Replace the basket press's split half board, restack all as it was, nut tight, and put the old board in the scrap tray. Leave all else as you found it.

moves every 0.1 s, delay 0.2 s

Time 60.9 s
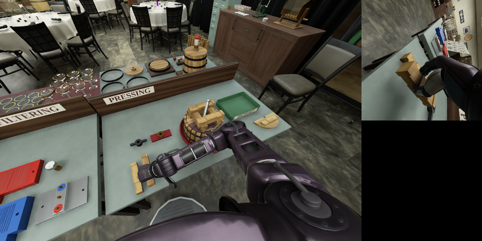C552 R461652288485593535408500460026t513517605i519556605m506556606r491535547l482535543e548595308 E486552

R499512499
R499523499501501500500
R499527499
R499521500
R500516500
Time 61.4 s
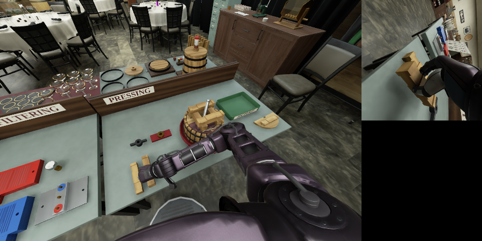C552 R461656288485593535408500460026t513517605i519556605m506556606r491535547l482535543e548597306 E486552

R500513499
R500508499
R499503499i499489497r500501500
hold
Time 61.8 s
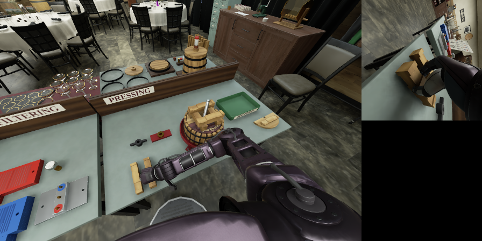C552 R461663288485592535408500461026t513517605i519556605m506556606r491535547l482535543e548601303 E486552

hold
R499500500499500500500t500513498i500494499m499493498e498496503
Rt499500500i499500500m500499500r500499500
R499500500499500499500t500498500i499502500m500502500
Rt500496500i499504500m500504500
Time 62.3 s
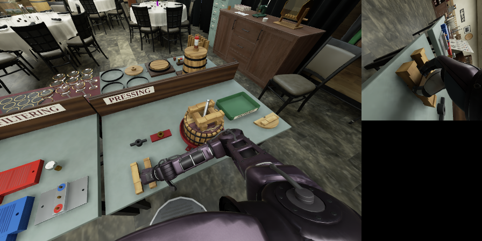C552 R461664288485593535408500461027t513516605i520556605m506556606r491536547l482535543e547600304 E486552

Rt501492499i500511499m500513499r500500501l500500501
Rt501491500i501512500m500514499r500500502l501498502
Rt500496500m500510499r500499505l500498504
R499499499m500503500r500499504l500499503
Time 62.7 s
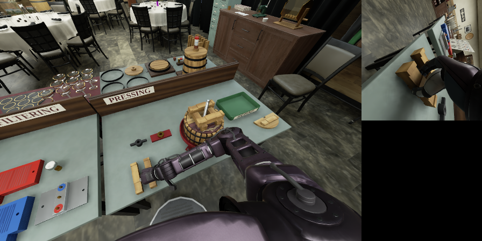C552 R461664288486593534408500461040t513510604i519563605m506564606r492535547l482535543e547600304 E486552

R499489499t500498500i500505500m500504500l500500502
R500475500501500501500t500498500r500500502l500501503
R503462505501501501500
R507454512500503501500r500500502l500500501
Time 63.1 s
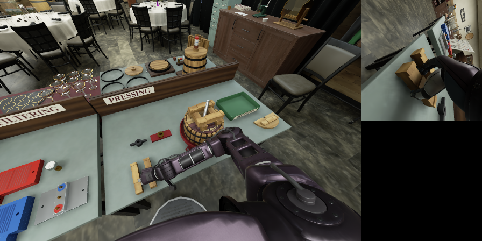C552 R461663288486593534408500461051t513507605i520570605m506571605r492534552l482533547e547600305 E486552

R513453523497507501500r500500502l500500501
R519455533495512502500
R523461540494517502500r500500502
R525465543493519503500
